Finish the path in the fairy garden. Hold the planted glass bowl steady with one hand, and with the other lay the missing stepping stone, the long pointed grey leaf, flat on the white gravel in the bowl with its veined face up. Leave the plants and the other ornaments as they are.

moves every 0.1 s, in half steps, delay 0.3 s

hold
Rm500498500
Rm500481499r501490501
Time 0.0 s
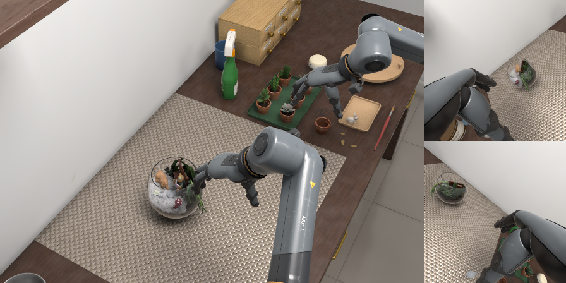C546 R563729505500600500414501551096t517487622i529606624m506607625r482607621e665713509 L505719430500600501586500450096t517513622i529394623m506393625r482393621e529714336

Rm500456486r504458495
Ri500499500m500444464r505437468
Rm500457457r504447448
Rm500480468r501475453
hold
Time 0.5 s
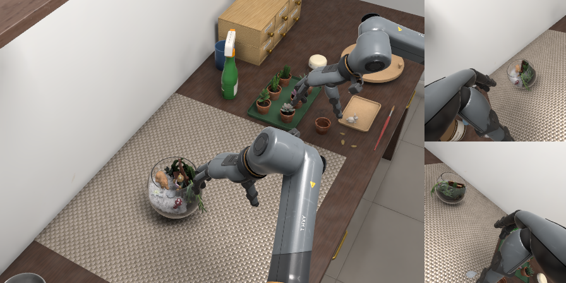C546 R563729505500600500414501551087t517487622i529606624m506575618r484580621e665713509 L505719430500600501586500450096t517513622i529394623m506393625r482393621e529714336

Rm500498493r500500492
Rm500500495
R499500498
R495502493495500503500
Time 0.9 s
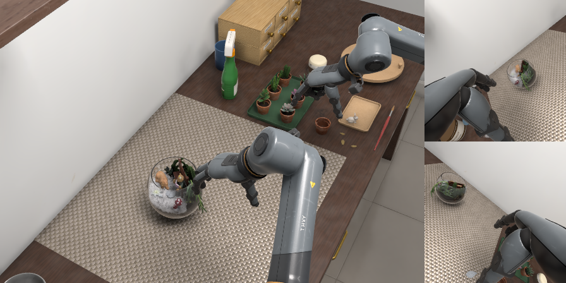C546 R563729505500600500414500551071t517487622i529605624m506544579r487540569e665713509 L505719430500600501586500450096t517513622i529394623m506393625r482393621e529714336

R489506484490502507500
R482508471482502510500
R476510458474504515500e503506501
R469512448465506520500e507504500
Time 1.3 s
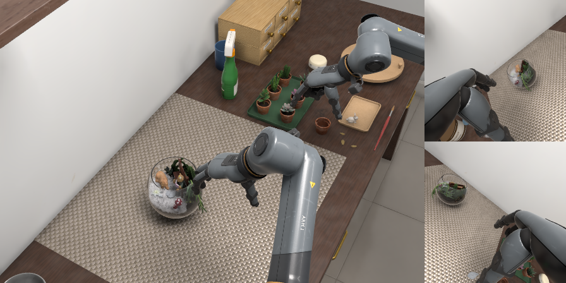C546 R561729503498600496414500551071t517487622i529605624m506544575r487540567e665714509 L505719430500600501586500450096t517513622i529394623m506393625r482393621e529714336

R467510438456508521500e506510501
R463506429446510523500e504518502
R461500423435514526500e506518501
R462490421424520524500e507514500
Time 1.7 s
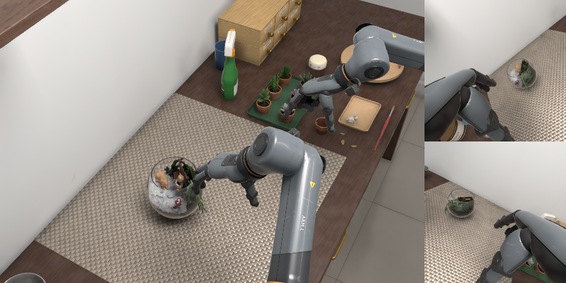C546 R556731493487596477416502554071t517487622i529605624m506544575r487540567e665714509 L505719430500600501586500450096t517513622i529394623m506393625r482393621e529714336

R465480422414524520500e506520501
R467470431403528518500e507520500
R468462447394532515500e512520499
R468454468383536511500e513528501
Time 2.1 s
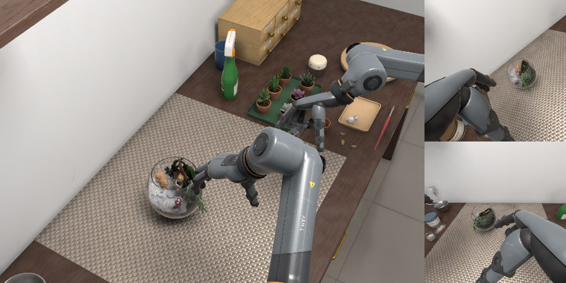C546 R546729473464564432423521560071t517487622i529605624m506544575r487540567e666719510 L505719430500600501586500450096t517513622i529394623m506393625r482393621e529714336

R471444493371538507500e513530501
R477428526360540502500e513526498
R485414559354540499500e516518499
R492418586350540497500
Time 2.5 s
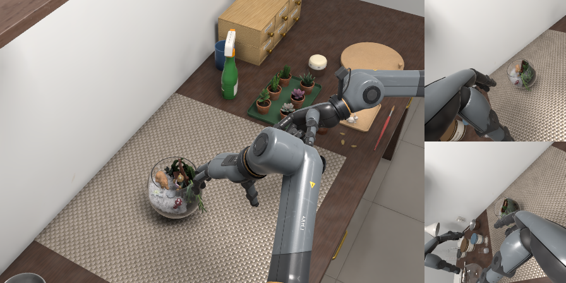C546 R539718465444503417433556548071t517487622i529605624m506544575r487540567e667723510 L505719430500600501586500450096t517513622i529394623m506393625r482393621e529714336

R498442609348538496500
R503476620350538494500
R509514625349538493500
R516548621352540493500
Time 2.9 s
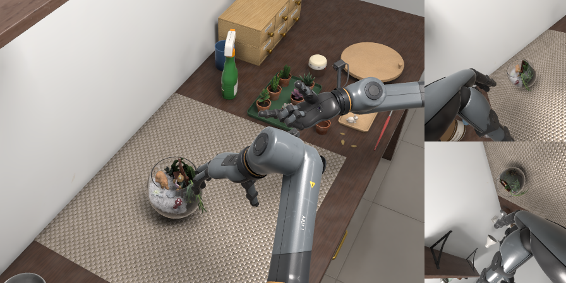C546 R535698484424437486441577478071t517487622i529605624m506544575r487540567e671727509 L505719430500600501586500450096t517513622i529394623m506393625r482393621e529714336

R524580608356542493500
R533602589362544491500
R539610570373546489500
R545604554389546487500e512506496
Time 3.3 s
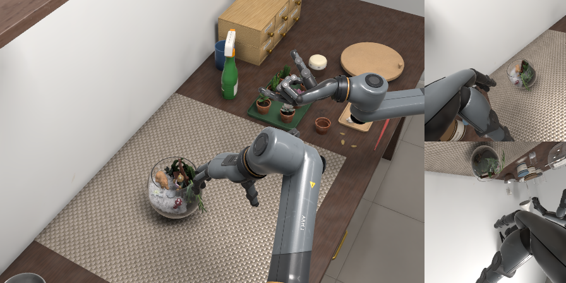C546 R538705510427465559432535436071t517487622i529605624m506544575r487540567e674729508 L505719430500600501586500450096t517513622i529394623m506393625r482393621e529714336

R548590542406546487500e512506496
R551576531418542487500e512500496
R551568518426540485500e512502496
R549562505434538485500
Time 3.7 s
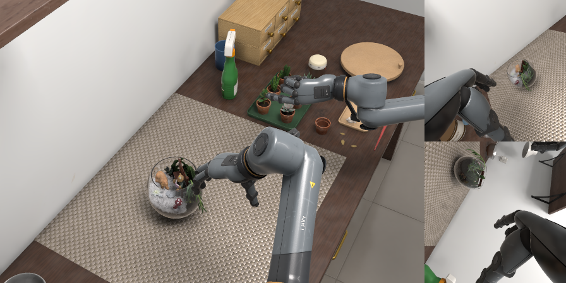C546 R547731525452537579413488453071t517487622i529605624m506544575r487540567e677731507 L505719430500600501586500450096t517513622i529394623m506393625r482393621e529714336

R545554495441534485500
R544546489451528485500
R540540484458524485500
R532530483465520488500
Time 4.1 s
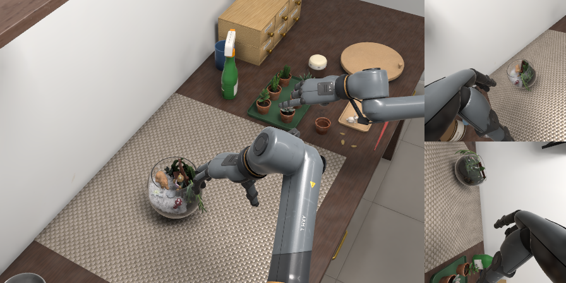C546 R559746527478578558402482489071t517487622i529605624m506544575r487540567e680732507 L505719430500600501586500450096t517513622i529394623m506393625r482393621e529714336

R526524485472516488500
R521518488479512490500
R513510491485508493500
R508504494493504497500
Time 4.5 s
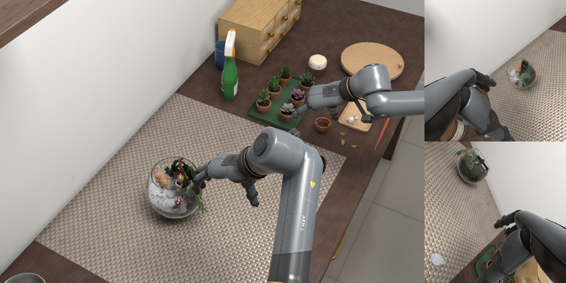C546 R567755523495594534401491510071t517487622i529605624m506544575r487540567e682731506 L505719430500600501586500450096t517513622i529394623m506393625r482393621e529714336

hold
hold
hold
Lt509495502i500496498m500499500
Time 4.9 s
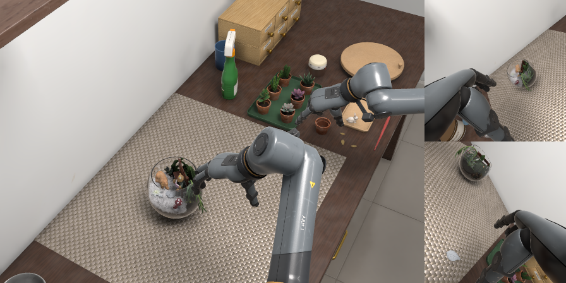C546 R570757521500597526401496515071t517487622i529605624m506544575r487540567e682730506 L505719430500600501586500450096t517513622i529394623m506393625r482393621e529714336

Lt540471501i502485493m500489498r500496499
Lt559440486i503476486m500477494r499485494
Lt549416466i503470479m500463483r498477488
Lt508411453i503474477m500467480r497474484
Lt485438464i502485485m500482487
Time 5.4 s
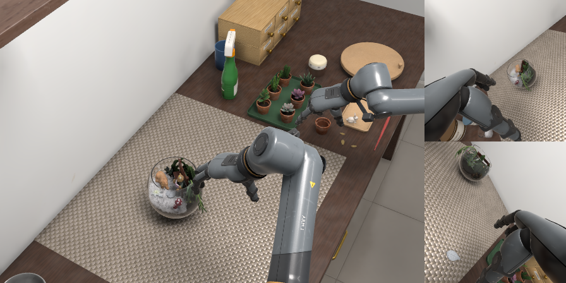C546 R570757522500597526401496515071t517487622i529605624m506544575r487540567e682730506 L505719430500600501586500450095t541499624i530387621m506387624r482391621e529714336

Lm500492493r499488490
Lt487490496m500496496r499492492
Lt492495498i500497496r499494493
L494504502507498495500m500498498
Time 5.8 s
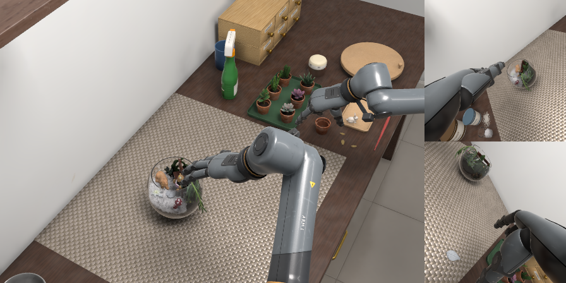C546 R570757522500596526401496515071t517487622i529605624m506544575r487540567e682730506 L505719430500600501586500450031t568404577i533361601m506351605r479363605e529714336

L483512504518496490500
L464524511530492484500
L443536520541490479500
L426548530544490476500t501500500
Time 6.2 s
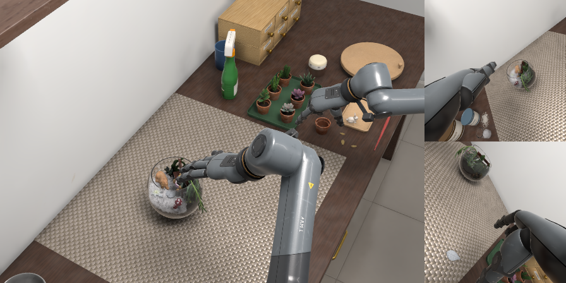C546 R570757522500597526401496515071t517487622i529605624m506544575r487540567e682730506 L504720431504600506587500451026t559397574i533361601m506347601r478356597e529716335

L416556537546490478500
L413562539544490479500
L415566542543490482500
L420568543542490483500
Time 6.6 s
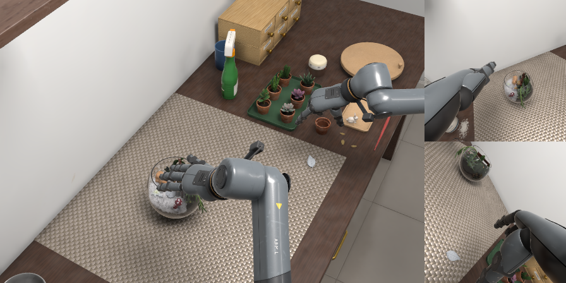C546 R570757521500596526401496515071t517487622i529605624m506544575r487540567e682730506 L492728437516593533590500456026t559397574i533361601m506347602r478356597e529724332

L426574544540490484500t498499500e508556526
L431578545540490487500
L438586548541490486500
L451592549541490486500t500500501
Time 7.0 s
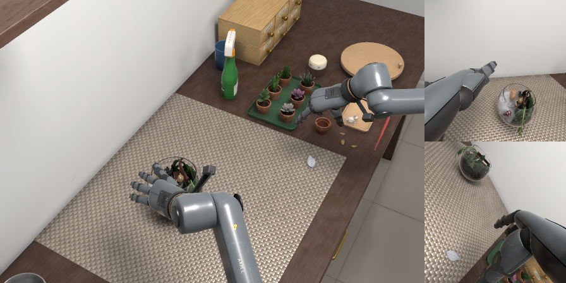C546 R570757521500596526401496515071t517487622i529605624m506544575r487540567e682730506 L474741447526575561593499462027t560397574i533361601m506347602r478356597e530738335

L467600550541490489500t501501500
L482588544529492492500
L494570533t499499500
L500540522503498501500t498499500
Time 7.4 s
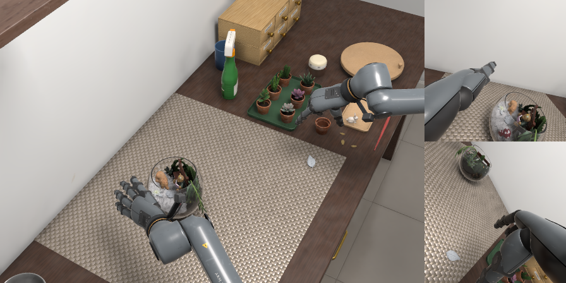C546 R570757521500596526401496515071t517487622i529605624m506544575r487540567e682730506 L462759457528551581595499468027t559397574i533361601m506347602r478356597e533750344

L501516509t498499500
Lt499500500
hold
hold
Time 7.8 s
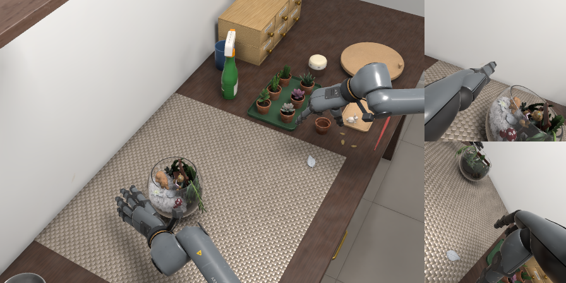C546 R570757522500596526401496515071t517487622i529605624m506544575r487540567e682730506 L460772464527542587595500470027t559397574i533361601m506347602r478356597e536757352

hold
hold
hold
hold
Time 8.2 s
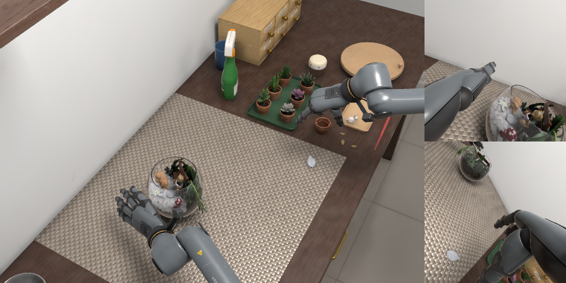C546 R570757522500596526401496515071t517487622i529605624m506544575r487540567e682730506 L460772464527542586596500470027t558397574i533361601m506347602r478356597e536757352

hold
hold
hold
hold
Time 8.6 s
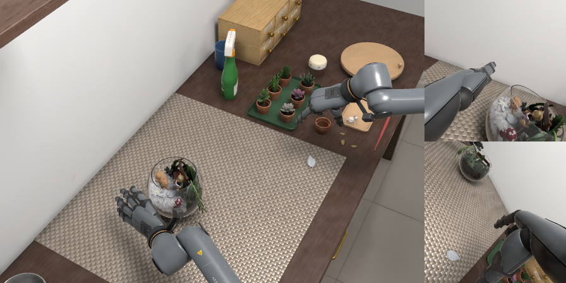C546 R570757522500596526401496515071t517487622i529605624m506544575r487540567e682730506 L460772464527543586596500470027t558397574i533360601m506347602r478356597e536757352

hold
Li500497496
hold
hold
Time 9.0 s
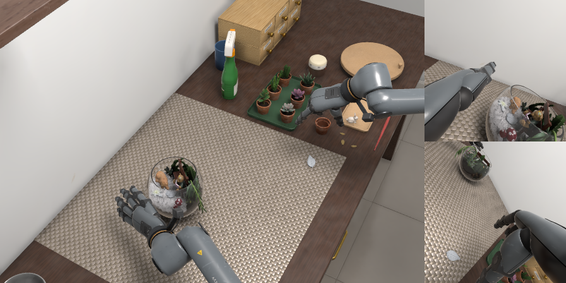C546 R570757522500596526401496515071t517487622i529605624m506544575r487540567e682730506 L460772464527543586596500470027t558397574i533360601m506347602r478356597e536757352

hold
hold
hold
hold
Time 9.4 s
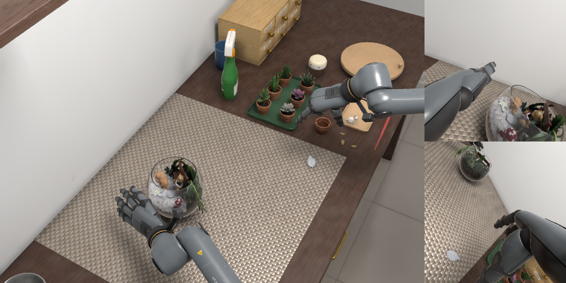C546 R570757522500596526401496515071t517487622i529605624m506544575r487540567e682730506 L460772464527543586596500470027t558397574i533360600m506347602r478356597e536757352

hold
hold
hold
hold
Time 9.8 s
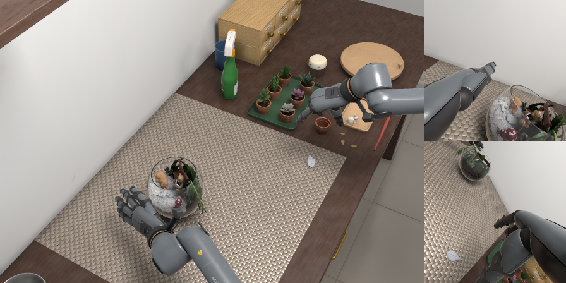C546 R570757522500596526401496515071t517487622i529605624m506544575r487540567e682730506 L460772464527543586596500470027t558397574i533360600m506347602r478356597e536757352

hold
hold
hold
hold
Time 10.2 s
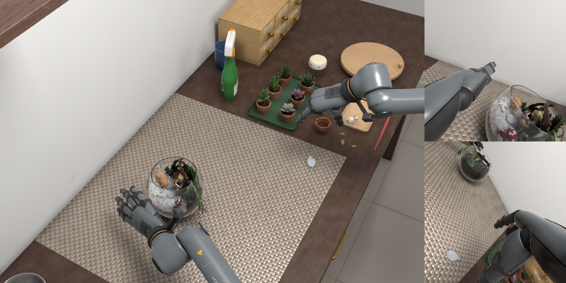C546 R570757522500596526401496515071t517487622i529605624m506544575r487540567e682730506 L460772464527543586596500470027t558397574i533360600m506347602r478356597e536757352

hold
hold
hold
hold
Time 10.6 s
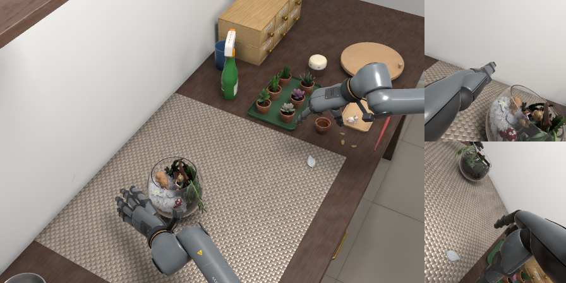C546 R570757522500596526401496515071t517487622i529605624m506544575r487540567e682730506 L460772464527543586596500470027t558397574i533360600m506347602r478356597e536757352

hold
hold
hold
hold
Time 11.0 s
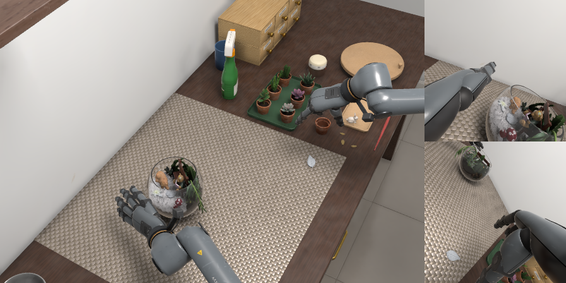C546 R570757522500596526401496515071t517487622i529605624m506544575r487540567e682730506 L460772464527543586596500470027t558397574i533360600m506347602r478356597e536757352

hold
L501500502
L505506514
L509512528
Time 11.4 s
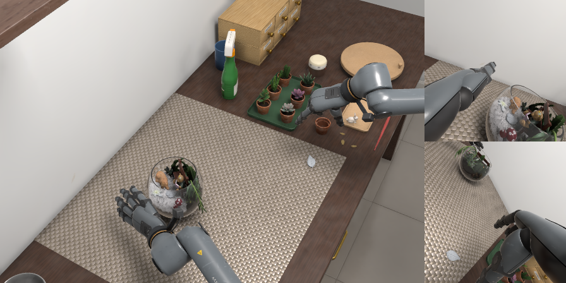C546 R570757522500596526401496515071t517487622i529605624m506544575r487540567e682730506 L460772464527543586596500470027t558397574i533360600m506347602r478356597e536757352

L514514534
L514512534
L513512532
L512512531
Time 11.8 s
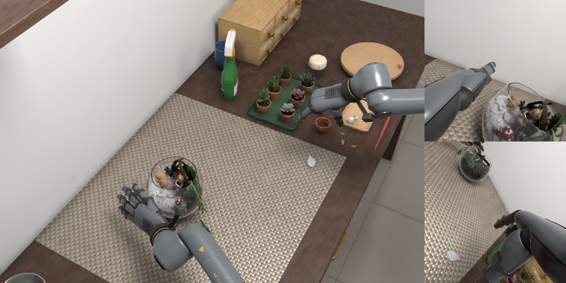C546 R570757521500596526401496515071t517487622i529605624m506544575r487540567e682730506 L462774468527542586595500470027t558397574i533360600m506347602r478356597e537757355

L508512526
L503508518
L502506513
L502506513
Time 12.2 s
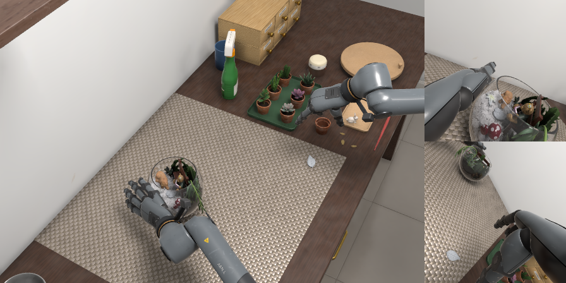C546 R570757522500596526401496515071t517487622i529605624m506544575r487540567e682730506 L464777475527542586595500470027t558397574i533360600m506347602r478356597e538757362

L500506514
L500506514
Lt499499500
hold
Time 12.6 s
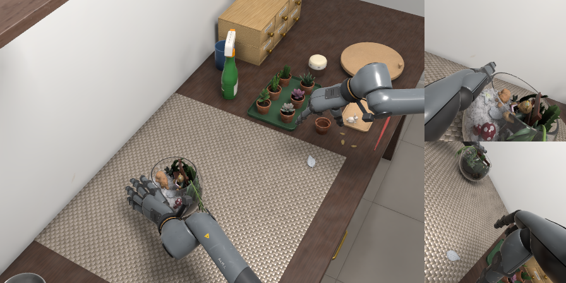C546 R570757521500596526401496515071t517487622i529605624m506544575r487540567e682730506 L464778478527542587596500470027t558397574i533360600m506347602r478356597e539756366

hold
R500502500 L502504503
Lt499500500
Li500497496m500502502r500502503
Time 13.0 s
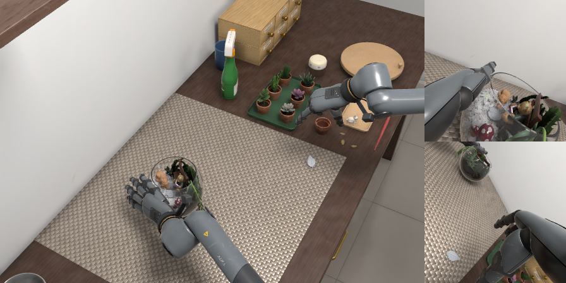C546 R570757521500596526401496515071t517487622i529605624m506544575r487540567e682730506 L464778479527542587596500471027t559397574i533360600m506347602r478356597e539755367

Li499507507m500508508r501508508
Lm500508508
Li499507507m500508508r501508507
Li499507506m500509507r501508507
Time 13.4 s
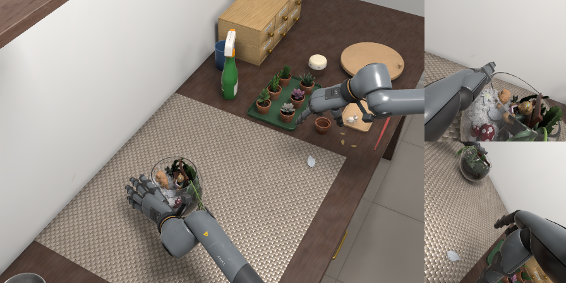C546 R570757521500596526401496515071t517487622i529605624m506544575r487540567e682730506 L464778479527542587596500471026t558397574i533360600m506348603r478357598e539755367

Lm500509507r501509507
Li499505504m500509506r501509506
R501500502 Lm500507505r501509506
Lm500505503r501509505
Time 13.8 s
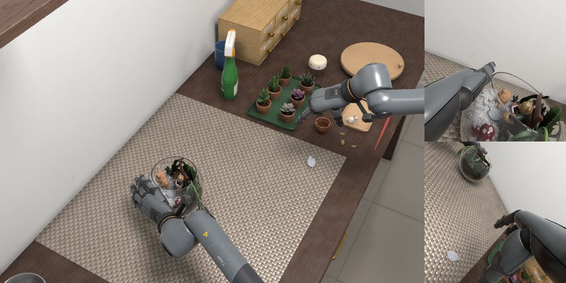C546 R570757521500596526401496515071t517487622i529605624m506544575r487540567e682730506 L464778479527542587596500470015t558397574i532371610m506360613r479368608e539755367

L503502505m500504502r501507504
hold
Lm500502501
Lm500503501
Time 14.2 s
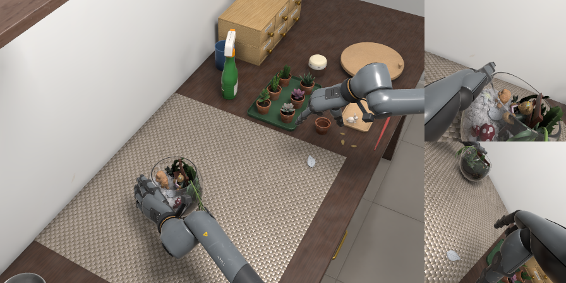C546 R570757521500596526401496515071t517487622i529605624m506544575r487540567e682730506 L464778479527542587596500471009t558397574i531374613m506368619r481379615e539755367

hold
hold
Lm500502500
Lm500502500
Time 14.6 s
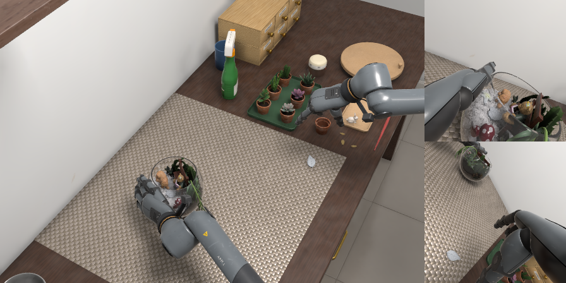C546 R570757521500596526401496515071t517487622i529605624m506544575r487540567e682730506 L464778479527542587596500471007t558397574i531374613m506372620r481382617e539755367

Lm500502500
L506500505m500502500
L510500508500502500500
L517502510500504500500
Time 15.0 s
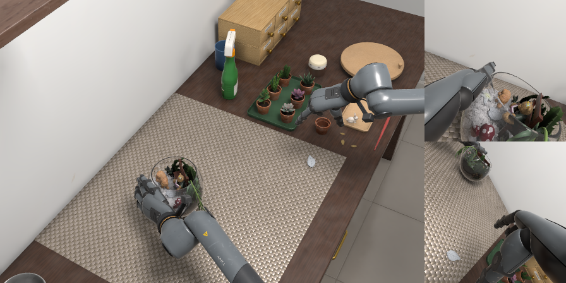C546 R570757521500596526401496515071t517487622i529605624m506544575r487540567e682730506 L464778479527542587596500471006t558397574i531374613m506375621r481382617e539755367

L527502515498508501500
L540502519498512501500
L552502522498514501500e499508491
L560504524500516500500e499508488
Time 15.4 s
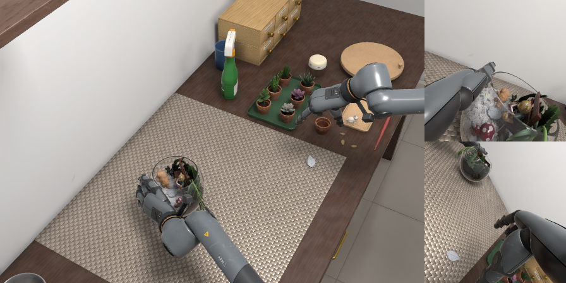C546 R570757521500596526401496515071t517487622i529605624m506544575r487540567e682730506 L466778479528542586595500469005t558397574i531374613m506376621r481382617e539756366

R500500500 L568504524500518500500i500498499e503512491
L571502521498520501500i500497498
L571502519498522501500i500496497
L572502516500522500500
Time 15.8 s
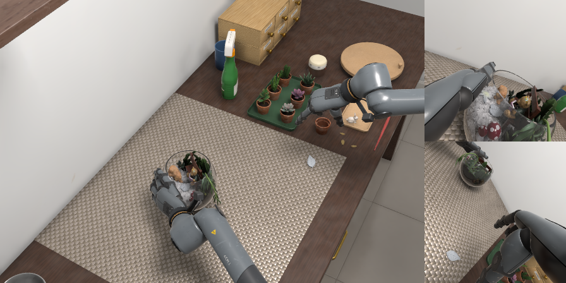C546 R570757521500596526401496515071t517487622i529605624m506544575r487540567e682730506 L476778483537542583591500459005t558397574i531373612m506376621r481382617e539757365

L572502513500520500500i500499499
L573502510500520500500i500501501
L573502508498522501500
L572502506498522501500m500502501
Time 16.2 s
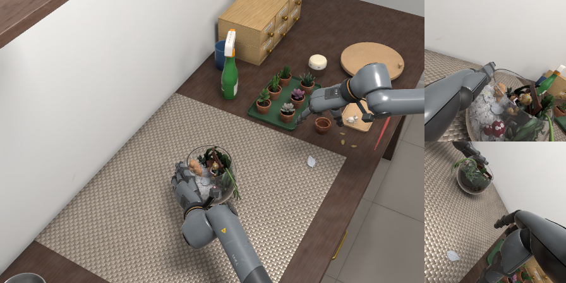C546 R570757521500596526401496515071t517487622i529605624m506544575r487540567e682730506 L491778486548542577585500447007t558397574i532369609m506376620r481382617e540760363

L572502501500522500500m500504503
L572502499500522500500m500505503
L574502495499522498500m500505504
L573502493499520498500m500507503
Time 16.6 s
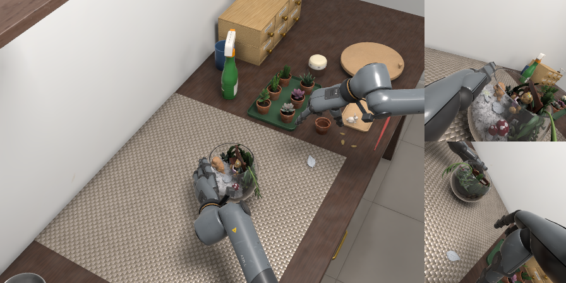C546 R570757521500597526401496515071t517487622i529605624m506544575r487540567e682730506 L505778488558543569576500435008t558397574i532369609m506375620r481382617e541763361

L569502491500520500500e500508486
L564502490500518500500
L552502491499516498500m500500499
L541502493499512498500m500498498
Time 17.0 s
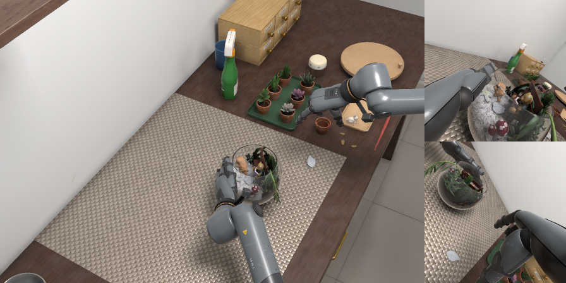C546 R570757521500597526401496515071t517487622i529605624m506544575r487540567e682730506 L520778486568542560566500425007t558397574i532370610m506376622r481382617e543766358

L530502494499510498500m500498497
L521502495
Lm500501500
L507502500m500503503
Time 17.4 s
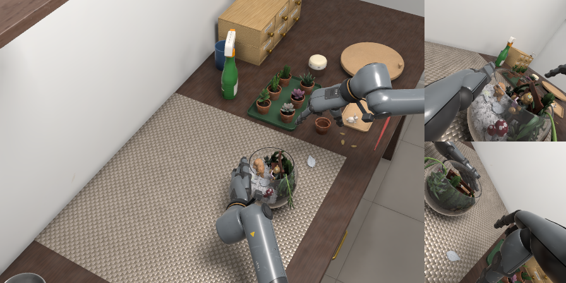C546 R570757521500596526401496515071t517487622i529605624m506544575r487540567e682730506 L530778484574542553558500419008t558397574i532370609m506375620r481382617e543767355

L506502501
hold
hold
hold
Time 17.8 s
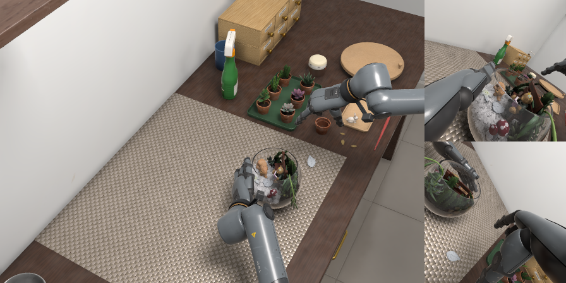C546 R570757521500596526401496515071t517487622i529605624m506544575r487540567e682730506 L531778484574542552558500418008t558397574i532369609m506374620r481382617e543767355

hold
Lm500503501
Lm500505501
hold
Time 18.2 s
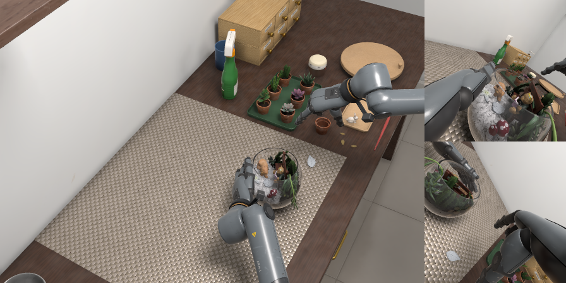C546 R570757521500596526401496515071t517487622i529605624m506544575r487540567e682730506 L531778484574542552558500418008t558397574i532369609m506375621r481382617e543767355

Lm500506502
Lm500506503
hold
hold
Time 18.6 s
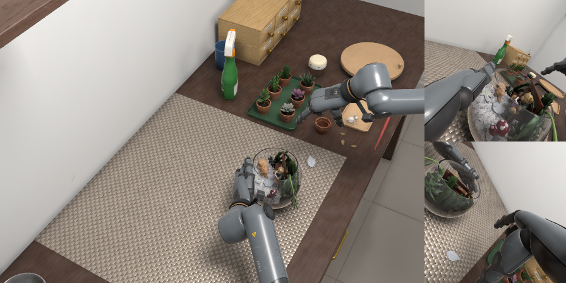C546 R570757521500596526401496515071t517487622i529605624m506544575r487540567e682730506 L531778484574542552558500418008t558397574i532369609m506376620r481382617e543767355

hold
hold
hold
hold
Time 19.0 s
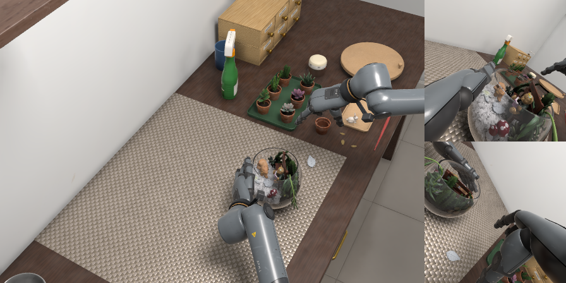C546 R570757521500596526401496515071t517487622i529605624m506544575r487540567e682730506 L531778484574542552558500418007t558397574i532370609m506376621r481382617e543767355

hold
hold
hold
hold
